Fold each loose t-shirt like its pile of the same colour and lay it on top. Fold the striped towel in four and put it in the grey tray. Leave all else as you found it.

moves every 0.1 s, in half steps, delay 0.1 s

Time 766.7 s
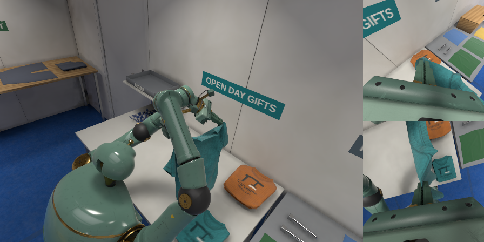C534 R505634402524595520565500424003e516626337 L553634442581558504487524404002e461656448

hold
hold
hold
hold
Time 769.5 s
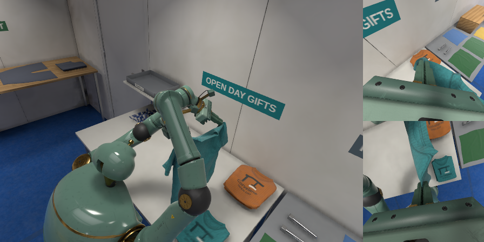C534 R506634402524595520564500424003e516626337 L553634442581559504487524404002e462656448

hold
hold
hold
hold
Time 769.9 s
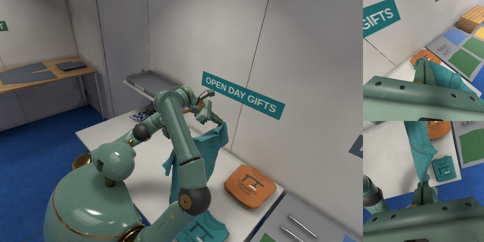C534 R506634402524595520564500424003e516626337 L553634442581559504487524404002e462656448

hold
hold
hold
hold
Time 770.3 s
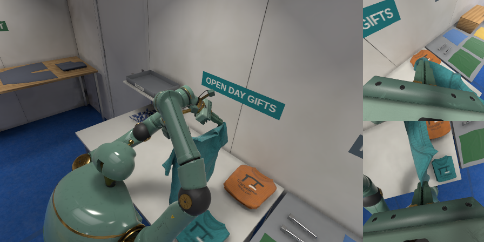C534 R506634402524595520564500424003e516626337 L553634442581559504487524404002e462656448

hold
hold
hold
R498514500 L498516500
R496532500 L496532502
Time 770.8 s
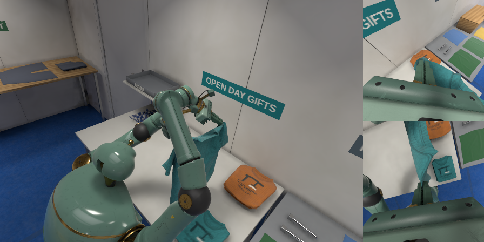C534 R506634402524595520564500424003e516626337 L553634442581559504487524404002e462656448

R495544507 L495546511
R488546514 L488550516496500502500
R473542529498500502500 L474544531494498503500
R459536545496500502500e498510553 L459536547492498503500
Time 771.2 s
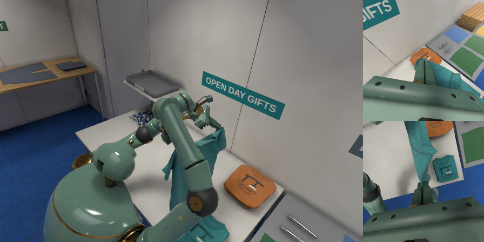C534 R504643403524595520565500424003e522631340 L552643444581559503487523404002e463666455

R447532559496500502500 L447530561490500503500
R442530566498500502500 L440528568490500503500
R443532563498500502500 L444532565491500505500
R449536559498500502500 L449536561489500505500
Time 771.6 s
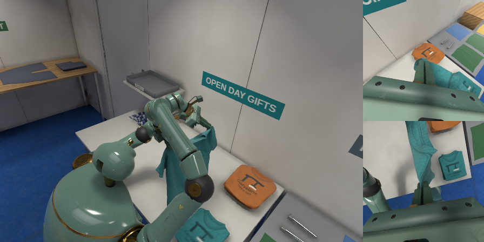C534 R494650415522596518565499424003e520633354 L542651455580560500487517402002e458676468

R454540552496500502500 L452540554489500505500
R456544550494500503500 L454546550489502507500
R457548548494500501500 L458548550487502508500
R459552545496500500500 L460550549487502506500
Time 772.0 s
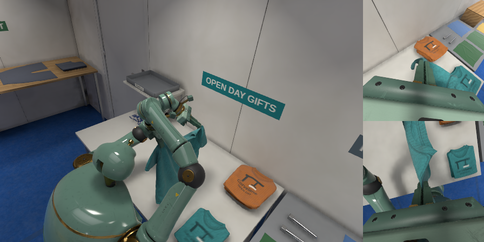C534 R484659427521597514564498424003e515637368 L532660467577563495486509401002e451685479

R461554543496500500500 L459554545487502506500
R461556543494500503500 L461556543487502508500
R463558541494500503500 L461558543489502507500
R464560539494500501500 L463560543489500505500e466550518
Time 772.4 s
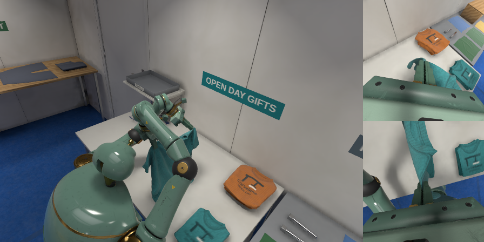C534 R476671437520597510565495424003e510643380 L523672477575566488485498401002e442695486

R468560536494500501500 L466560538489500505500
R470556532496500500500 L472556534489502505500
R477546525496500500500 L479546525491502505500
R484534518 L484534518
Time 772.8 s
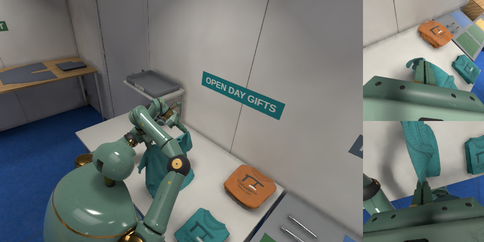C534 R469684445519598506565492424003e505651389 L516684486572567482485489402002e435705490

R491516507 L491518507498500502500
R496504500
hold
hold
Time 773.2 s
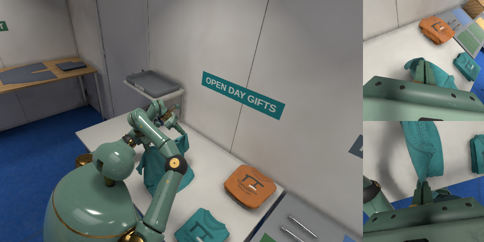C534 R467689447519598505565491424003e503654392 L514689488571568480485487402002e432708491

hold
hold
R501498496 L500498498
L502498498
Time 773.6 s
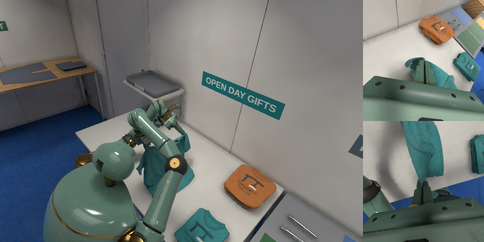C534 R467689447519598505565491424003e503654392 L514689488571568480485487402002e432708491

hold
hold
hold
hold
hold
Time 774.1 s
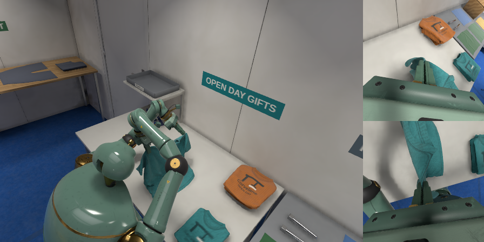C534 R467689447519598505565491424003e503654392 L515689488571568480485487402002e432708490

R500498498 L500498498
R501498496 L501498496 B500501500
R503498496 B500502500
R503500494 L503498494 B500503500
R503500492 L505498491 B500504500
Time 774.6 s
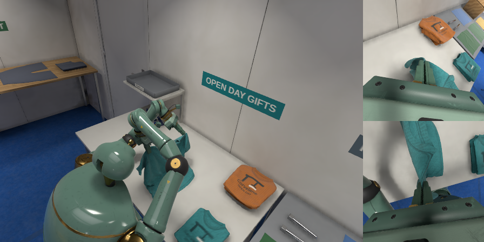C534 R467689447519598505565491424003e504654392 L515689488571568480485487402002e432708491

R505498491 L507498489 B500506500
R507498489 L507498489 B500507500
R509498489 L507500489 B500507500
R510498487 L510500487 B500508500
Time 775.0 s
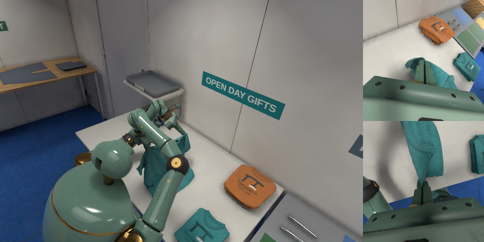C534 R467689447519598505565491424003e504654392 L514689488571568480485487402002e432708492

R512498484 L512498484 B500509500
R512500482 L510498485 B500510500
R512500482 L512498484 B500511500
R514498482 L514498482 B500512500
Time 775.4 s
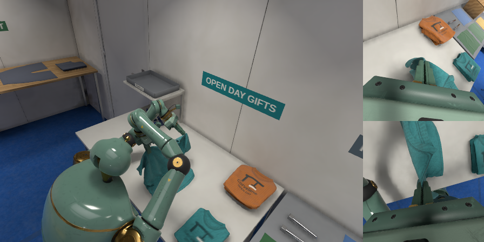C534 R467689447519598505565491424003e506654393 L515689488571568480485487402002e431708494

R514498480 L516498480 B500512500
R515498478 L515498478 B500513500
R517500478 L517498478 B500514500
R517500478 L515498478 B500514500
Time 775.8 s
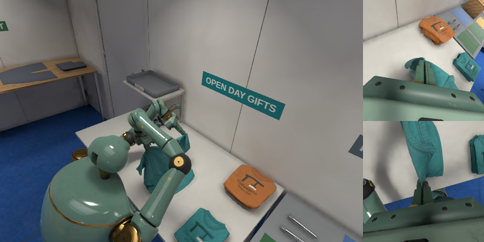C534 R467689447519598505565492424003e507654394 L515689488571568480485487402002e431708496

R517498476 L517498478 B500515501
R519498475 L519498475e522502485 B500515500
R519498475 L519498475 B500516500
R519498473 L521500473498500500500 B500516500
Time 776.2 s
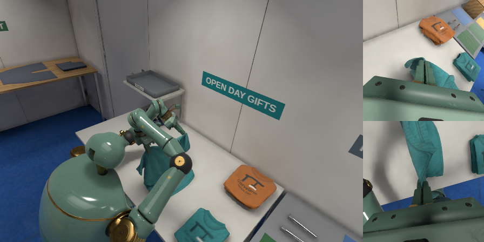C534 R467689447519598505565491424003e508654395 L515689488571568480485487402002e430707498

R519498475 L519498473 B500517500
R521500473 L521498473 B500517500
R521500473 L521498473 B500517500
R521498473 L521498473 B500517501
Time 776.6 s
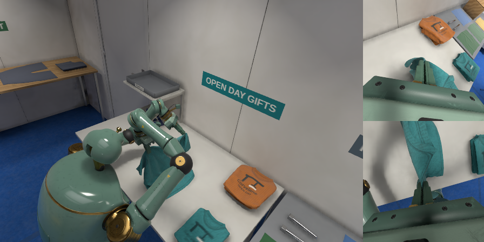C534 R467689447519598505565491424003e508654396 L515689488570568479485486402002e430707501

R521498471 L521498473 B500517500
R521498471 L521498473 B500518500
R523500471 L523498471 B500518500
R521500473 L521498473 B500517500
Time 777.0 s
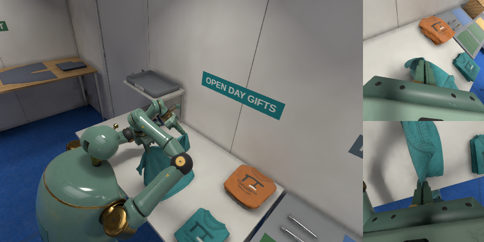C534 R467689447519598505565492424003e508655397 L514689488570568480485486402002e429706503

R521498473 L521498473 B500517500
R521498473 L521498471 B500517500
R519498473 L519498473 B500517501
R519500473 L519498473 B500517501
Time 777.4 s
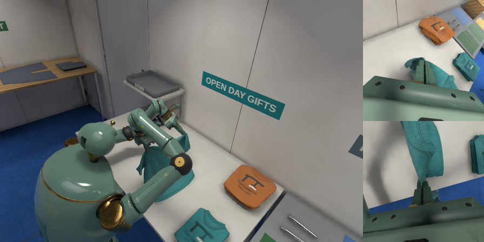C534 R467689447519598505565491424003e508655396 L514689488570568480485486402002e428705506

R519500475 L519498475e520500479 B500517500
R519498475 L519498475 B500516500
R519498475 L519500475 B500515500
R519498475 L517498476 B500515500
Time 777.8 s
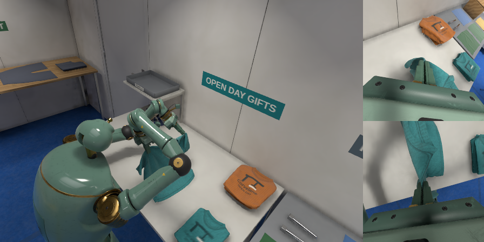C534 R467689448519598505565491424003e507656396 L514689489571568480485486402002e427704507

R517498478 L517498478 B500515500
R516498480 L516498480 B500514500
R516500480 L516498480 B500513500
R514500480 L515498478 B500512500
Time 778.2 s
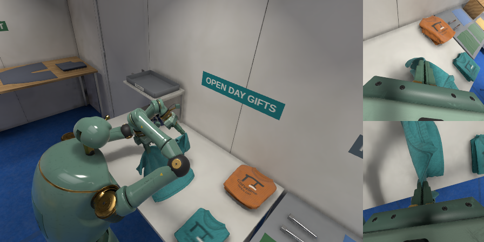C534 R467689448519598505565491424003e505656395 L514689489571568480485486402002e426703509

R514498482 L514498480 B500511500
R512498482 L512498482 B500511500
R512498482 L510498485 B500510500
R510498487 L508498487 B500509500
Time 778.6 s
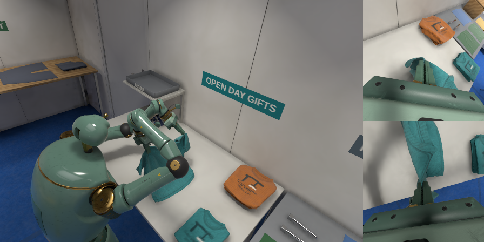C534 R467689448519598505565491424003e504657394 L514689489571568480485486402002e424702509

R508498487 L510500487 B500508500
R506500487 L508500487 B500507500
R507500489 L507498489 B500507500
R507498491 L505498491 B500506500
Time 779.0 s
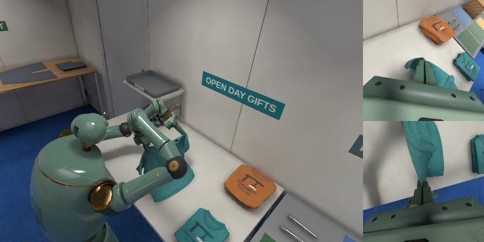C534 R467689448519598505565491424003e503657394 L514689489571568480485486402002e424701510

R503498494 L503498494 B500504500
R503500494 L503498494 B500503501
B500503500
R500498498 L500498498
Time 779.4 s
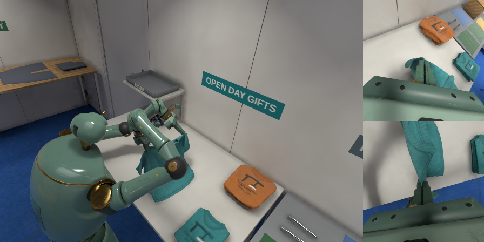C534 R467689448519598505565491424003e502657393 L514689489571568480485486402002e423700511

R500498498
hold
hold
hold
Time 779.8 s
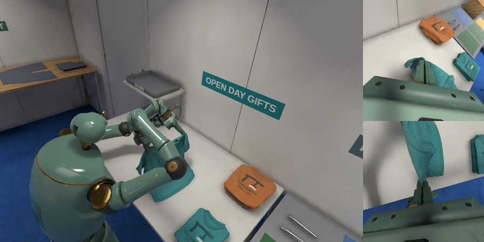C534 R467689448519598505565491424003e502657393 L514689489571568480485486402002e423700511

hold
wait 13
R493508507498500498500 L493506507498500500500
R484516516 L484516516496500499500
R475526527496500497500 L475528527494500499500
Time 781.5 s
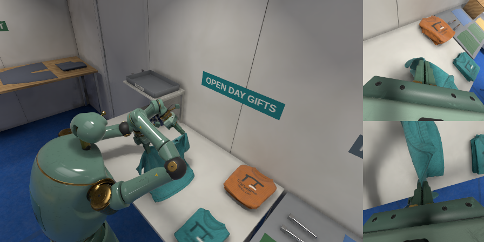C534 R466689448519598504565491425003e502657394 L513690489571568480485486402002e422701511

R470534534494502497500 L472536534492500499500
R466540538491502495500 L468542538490500499500
R464544539491500495500 L466544538488500499500
R463546541493500495500 L465544541488500497500
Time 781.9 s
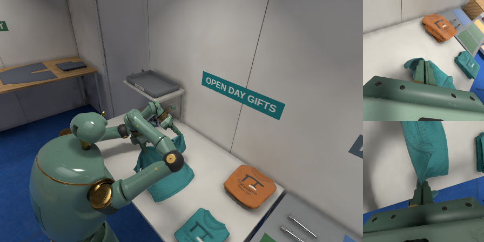C534 R460697455522598499564485425003e499659406 L508697496571566476485480403002e417710517

R463546541493500495500 L464546539490500497500
R464544539492500497500 L464546539490500499500
R464546539492502497500 L465546541490500499500
R465546541494502497500 L465546541488500499500
